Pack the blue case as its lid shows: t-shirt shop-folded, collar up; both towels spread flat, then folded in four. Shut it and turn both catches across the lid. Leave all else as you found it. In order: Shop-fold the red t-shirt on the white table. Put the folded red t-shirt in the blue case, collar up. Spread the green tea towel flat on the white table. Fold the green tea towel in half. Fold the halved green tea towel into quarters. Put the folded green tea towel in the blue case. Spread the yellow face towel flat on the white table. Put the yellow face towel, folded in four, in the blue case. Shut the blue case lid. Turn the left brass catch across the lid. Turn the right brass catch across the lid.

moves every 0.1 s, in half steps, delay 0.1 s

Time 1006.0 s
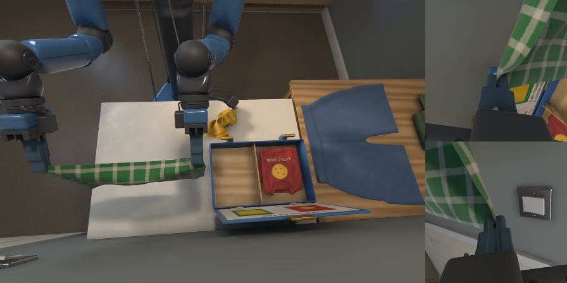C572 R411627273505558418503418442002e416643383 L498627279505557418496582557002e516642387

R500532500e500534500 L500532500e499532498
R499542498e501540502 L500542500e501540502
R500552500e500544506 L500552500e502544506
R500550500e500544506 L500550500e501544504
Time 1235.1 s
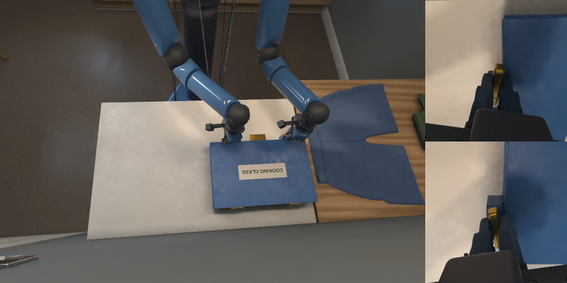C572 R531714324500600500528500404012e477662383 L597714328500600500483500401012e565670399

R499500498500474500500 L499500496500526500500
R499500498500474500500 L499500498500528500500
R499500498500472500500 L499500498500528500500
R499500498500472500500 L499500498500528500500
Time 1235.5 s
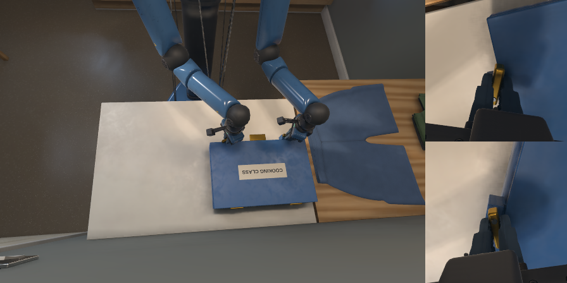C572 R531714323500600500546500411012e477662382 L597714327500600500464500407012e565670399

R499500498500472500500 L499500498500528500500
R499500498502470499500 L499500498500530500500
R499500498502468499500 L499500498500532500500
R500500500500468500500 L499500498500532500500
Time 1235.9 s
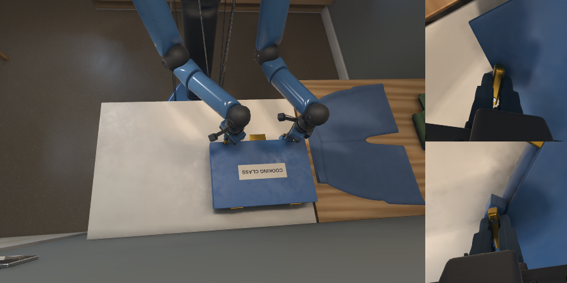C572 R531714323500600500564500423012e478661382 L596714326500600500445500417012e565670398

R500500500500470500500 L499500498500530500500
R500500500500470500500 L499500498500530500500
R500500500500468500500 L498500501500532500500
R500500500500468500500 L498500501500530500500
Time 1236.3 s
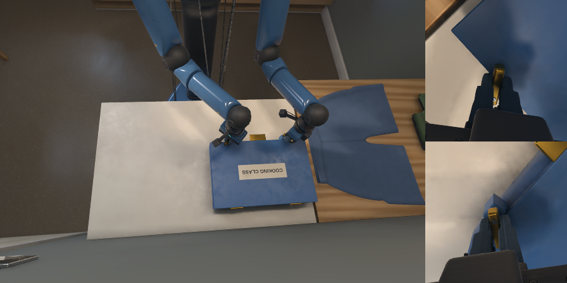C572 R532714322500600500580500440012e478661381 L596714326500600500427500432012e565670398

R500500500503470501500 L500500500500530500500
R500500500503472501500 L500500500500530500500
R500500500500472500500 L500500500502528499500
R501500502500472500500 L501500502502528499500
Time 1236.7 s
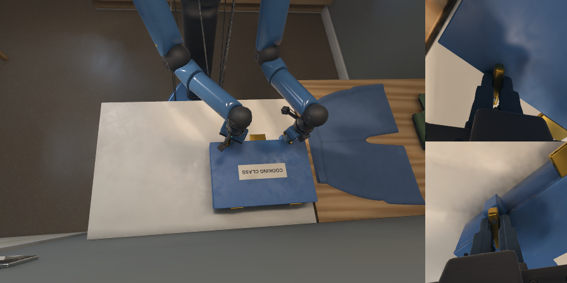C572 R532714322500600500592500460012e479660381 L595714325500600500413500451012e565670398

R501500502500474500500 L501500502502526499500
R499500503501476502500 L501500502500524500500
R499500503501476502500 L501500502500524500500
R499500503501478502500 L501500502502522499500
